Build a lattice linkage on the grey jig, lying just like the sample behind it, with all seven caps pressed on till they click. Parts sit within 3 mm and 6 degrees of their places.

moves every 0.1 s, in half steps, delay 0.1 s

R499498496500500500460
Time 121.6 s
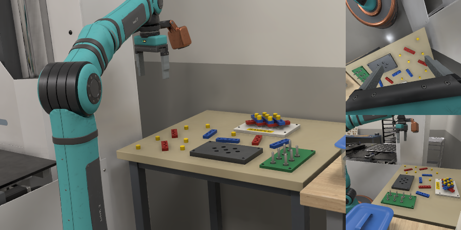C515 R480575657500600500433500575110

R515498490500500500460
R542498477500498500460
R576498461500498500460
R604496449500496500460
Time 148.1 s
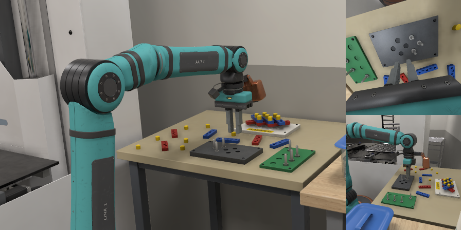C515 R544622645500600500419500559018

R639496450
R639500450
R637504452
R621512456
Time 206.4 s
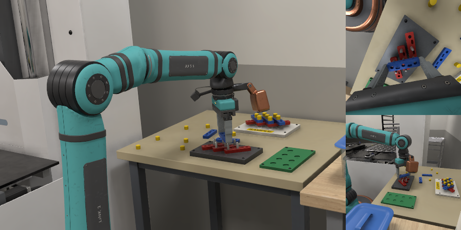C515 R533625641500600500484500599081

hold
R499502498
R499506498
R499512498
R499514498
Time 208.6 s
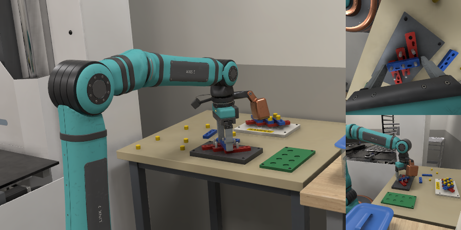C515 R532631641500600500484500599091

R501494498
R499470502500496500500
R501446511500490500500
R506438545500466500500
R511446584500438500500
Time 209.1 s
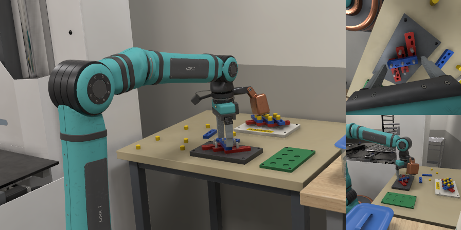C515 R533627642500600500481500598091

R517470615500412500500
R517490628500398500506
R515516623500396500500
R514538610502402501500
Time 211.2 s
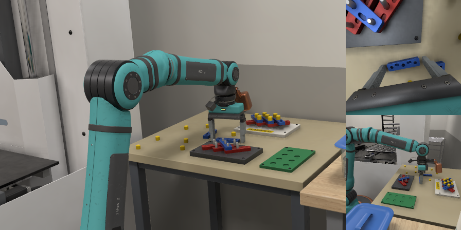C515 R537638673500600500411500545097

R501498498500500500460
R501498498500500500490
R499498498500500500490
R499498498500500500490
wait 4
R499468496500486500500
R500442492500468500500
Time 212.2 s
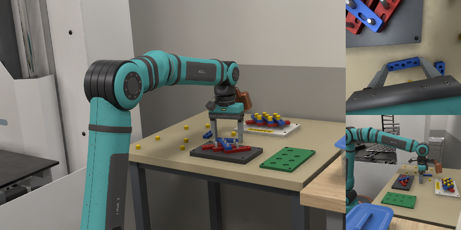C515 R537638673500600500411500545081

R502420478500438500500
R504418464500414500500
R507432448500396500500
R506448437500390500500
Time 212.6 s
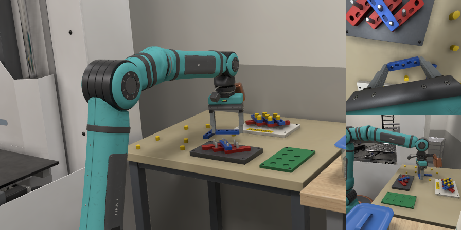C515 R537629671500600500402500520081

R507466431500388500500
R506480429499386502500
R506488429499386502500
R508494429499386502500
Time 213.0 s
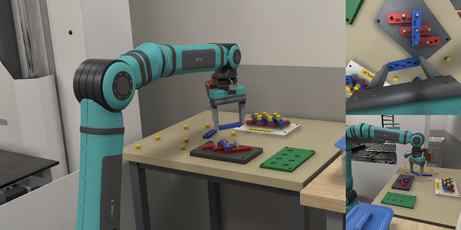C515 R538622661501600500409501459081

R508496427500386500500
R507498425500386500500
R508500421500386500500
R507504417498388499500
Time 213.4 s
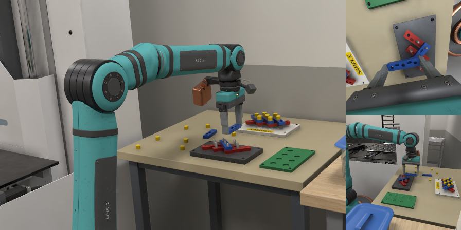C515 R540622650500600500450500413081

R508514423498402499500
R506522435498422499500
R504520457498452499500
hold
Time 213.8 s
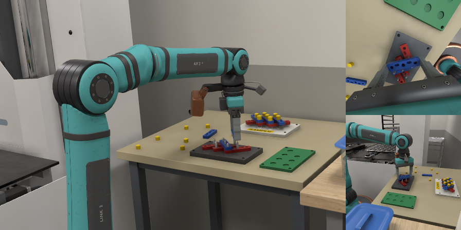C515 R541624638500600500504500400081

R498502491500492500500
hold
hold
hold
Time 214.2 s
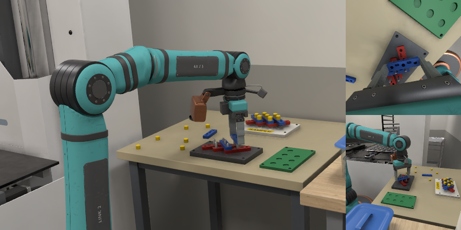C515 R541625635500600500515500401081

R499502498
R498506499500498500500
R498512499
R498514499
R499512498
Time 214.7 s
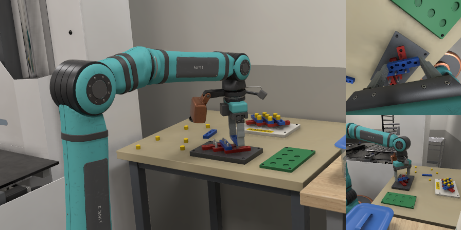C515 R541627635500600500516500401081

hold
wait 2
R500498500
hold
hold
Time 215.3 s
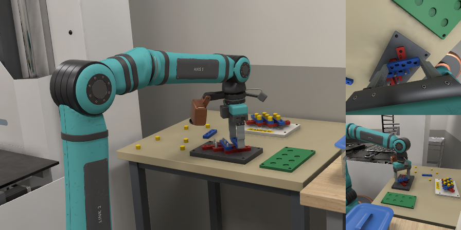C515 R541628635500600500516500401081

R499508498
R499516498
R499520498
R498514499
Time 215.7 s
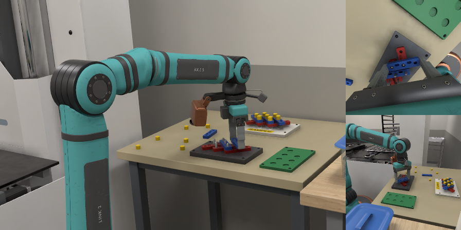C515 R541629635500600500516500401081

R498506499
hold
hold
R499500498500500500510
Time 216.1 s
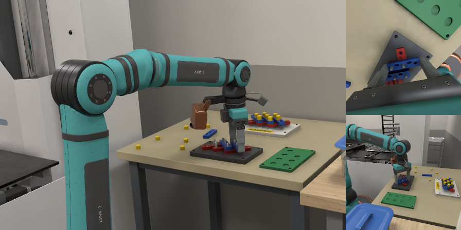C515 R541631635500600500516500401081

hold
hold
hold
R500492500
R499470502500502500500
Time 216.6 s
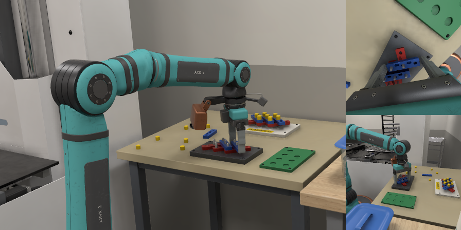C515 R541632635500600500516500401091

R497446510500504500500
R486438540500510500500
R474448576500518500500
R467466609500526500500
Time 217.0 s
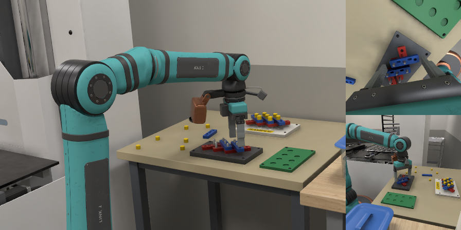C515 R541626637500600500514500401091

R462482624500532500507
R459492628500536500500
R459496628500540500500
R459498630502542501500
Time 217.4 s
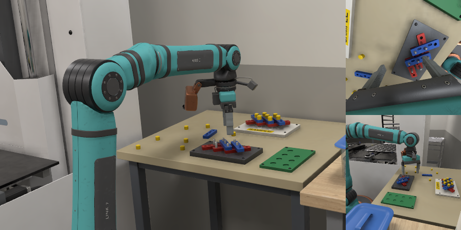C515 R536622655500600499498499400098

R461498630502542501500
R461500630502542499500
R461506628502540499500
R462524618502536501500
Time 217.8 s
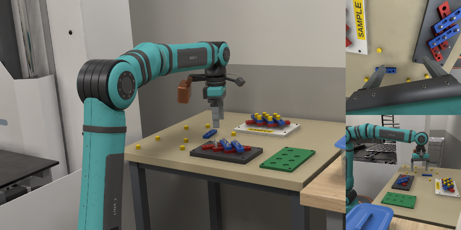C515 R529622675500600499475499403098

R466542605502532501500
R477554574502524501500
R485554546502516501500
R494538519
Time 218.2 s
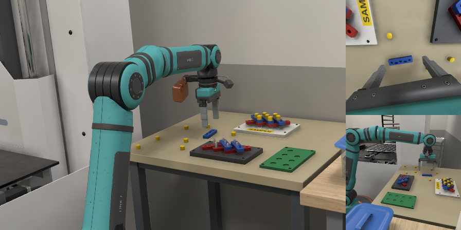C515 R524627693500600499457499410098

R496520505
hold
hold
hold
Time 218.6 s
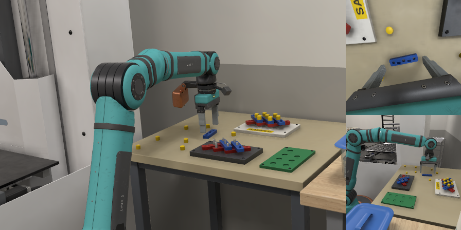C515 R523632696500600500454500411098

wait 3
R501496496
hold
hold
R501510496500502500500
R502524494
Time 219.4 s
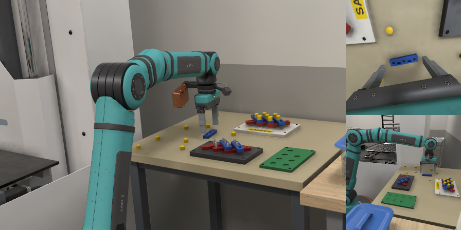C515 R523632696500600500454500411098

R502532494
R501528496
R499518498
hold
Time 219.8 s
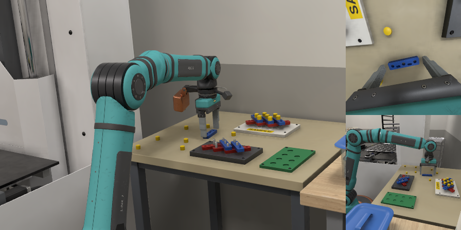C515 R523637695500600500453500412098

R499500498
R501496496500500500460
R501496496500500500460
R501496498500500500460
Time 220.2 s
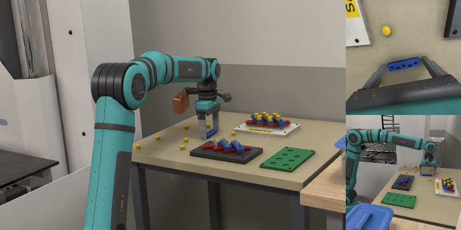C515 R523638696500600500453500412097

R499498498500500500460
R499498498500500500490
R499498498500500500490
R501498498500500500490
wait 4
R500468494500514500500
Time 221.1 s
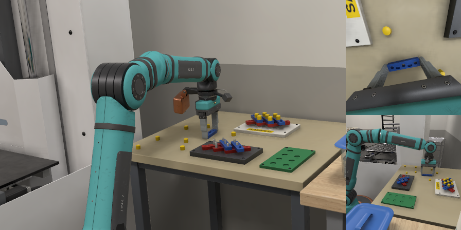C515 R523638696500600500453500412081

R499440489500532500500
R499416473500562500500
R500414456501586498500
R501428440501604498500
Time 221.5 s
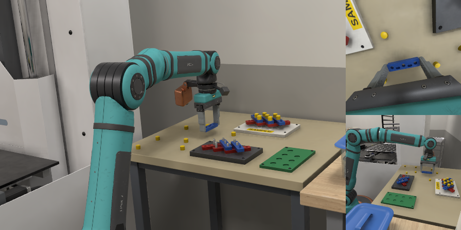C515 R523630694500600499437499423081

R500446427501610498500
R501468423500614500500
R502480421500614500500
R500490421500614500500
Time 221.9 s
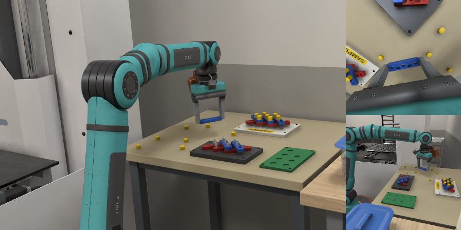C515 R524622683500600500404500473081

R499494423500614500500
R500496421501614498500
R501496423501614498500
R500496421501614498500
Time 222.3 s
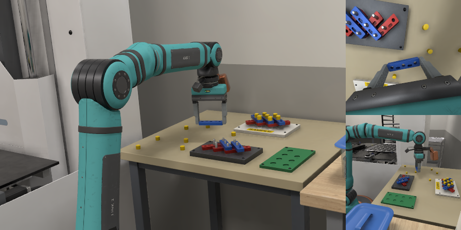C515 R524621671500600500406500535081

R501498417500616500500
R501502411500616500500
R500506406498612499500
R500514415498596499500
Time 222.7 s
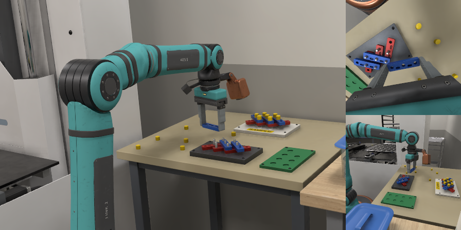C515 R524621658500600501446499584081

R500520429498574499500
R500518456498546499500
R500510477
R499504489500508500500
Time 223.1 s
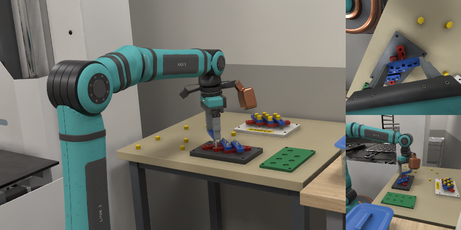C515 R524624648500600500483500598081

hold
R499498498
hold
hold
hold
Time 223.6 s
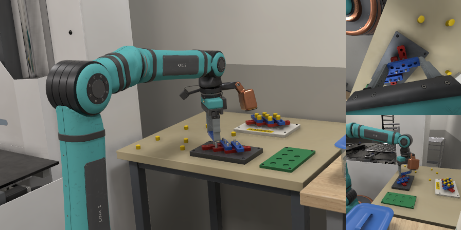C515 R524625647500600500485500599081

R498498499
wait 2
R498502499
R499506498
R499512498
R499516498
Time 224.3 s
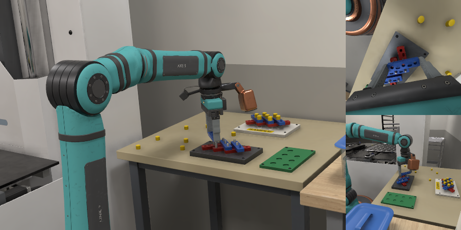C515 R524626647500600500484500599081

hold
hold
hold
hold
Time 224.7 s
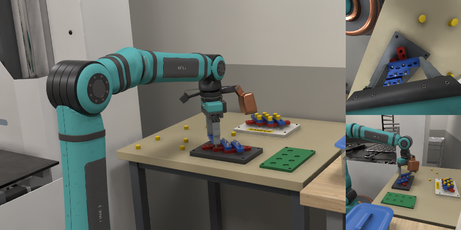C515 R524628647500600500484500599081

R501508498
R501518498
R501520498
R498516499
hold
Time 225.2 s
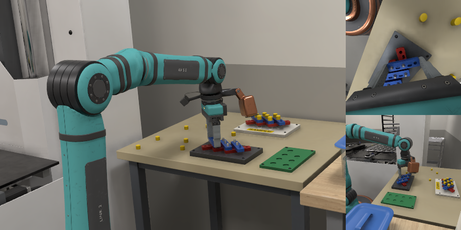C515 R524630647500600500484500599081

hold
hold
R499498498500500500510
hold
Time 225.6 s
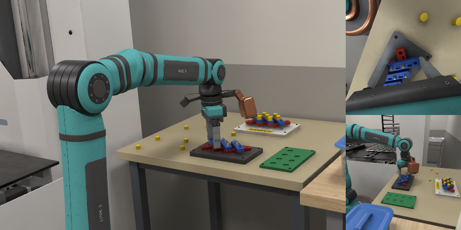C515 R524631648500600500484500599085

hold
R501498498
R501494498
R498472499
R491450502500494500500
R462440516500474500500
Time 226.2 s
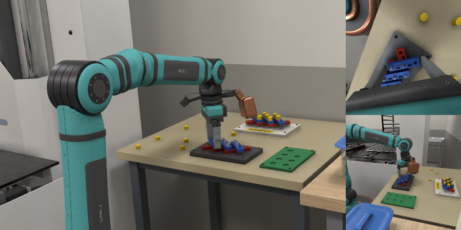C515 R524631647500600500484500599091

R430446534500450500500
R403468549500426500500
R390488556500414500460
R395514553500412500460
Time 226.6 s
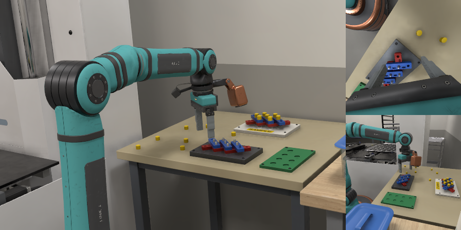C515 R515622652500600500464501593091

R406536546501418502460
R432550533501434502476
R457552519501454502500
R479538507
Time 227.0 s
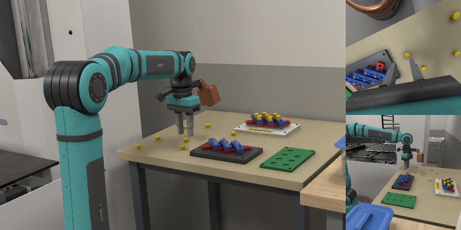C515 R500626660501600499427501568033

R491520502502488501500
hold
hold
R501498498
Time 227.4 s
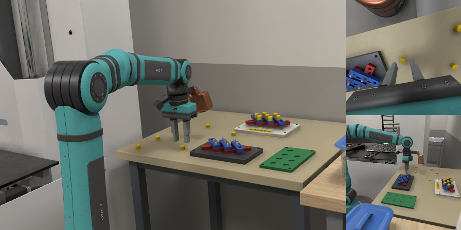C515 R498632661500600500419500559033

hold
hold
hold
R501498496
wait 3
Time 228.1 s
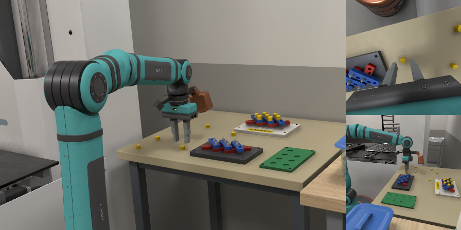C515 R498632661500600500419500559033

hold
R501512496
R501524496
R501532496
R501528496
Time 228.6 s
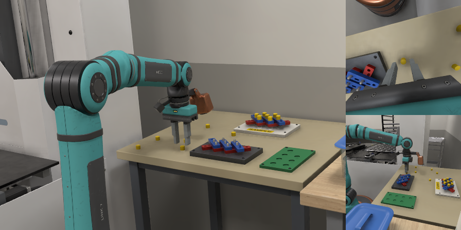C515 R498634661500600500419500559033

R501518496
hold
hold
R499498498500500500466
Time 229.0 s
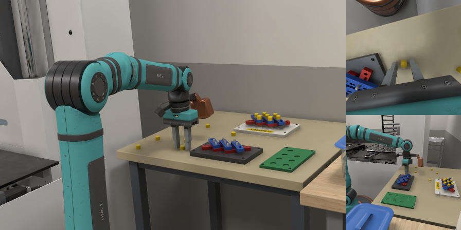C515 R498637661500600500419500559033

hold
hold
hold
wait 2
R503466497
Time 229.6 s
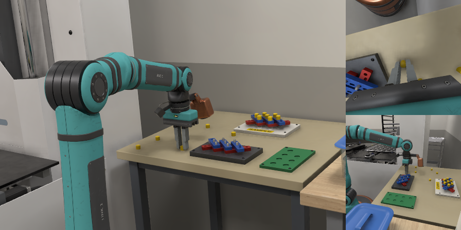C515 R498637661500600500419500559015

R510434495
R534406485
R564402475
R596422463
